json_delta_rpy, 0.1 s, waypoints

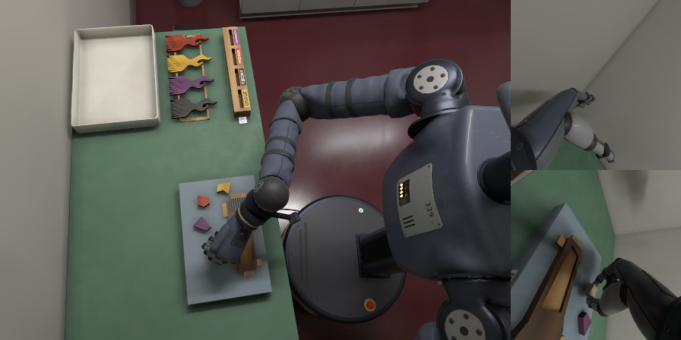R 523 65 60, 59 -10 -80, 18 98 0, 10, tips 15 29 124, 15 64 125, 6 44 70, -10 40 62, -21 40 56. L 509 341 348, 93 -30 -19, -32 -94 -8, 96, tips 15 12 123, 21 -106 124, 4 -106 125, -13 -107 122, -28 -104 102. Base. Camera 477 187 906, -6 -35 -93, -100 -1 7

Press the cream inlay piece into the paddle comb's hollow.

{"right": {"position": {"x": -13.0, "y": 0.6, "z": 19.6}, "rotation": {"roll": -0.1, "pitch": 0.0, "yaw": 18.1}, "grip": 0.00, "thumb": {"thumb_x": 1.9, "thumb_y": 16.7, "thumb_z": -5.1}, "index": {"index_x": 2.5, "index_y": -17.9, "index_z": -5.8}, "middle": {"middle_x": 0.0, "middle_y": 0.0, "middle_z": -3.4}, "ring": {"ring_x": 0.0, "ring_y": 0.5, "ring_z": -3.3}, "little": {"little_x": -0.1, "little_y": 0.5, "little_z": -2.3}}, "left": {"position": {"x": -0.1, "y": -0.2, "z": 0.1}}, "base": {"forward": 0.1, "left": 0.0, "turn_left": 0.0}}
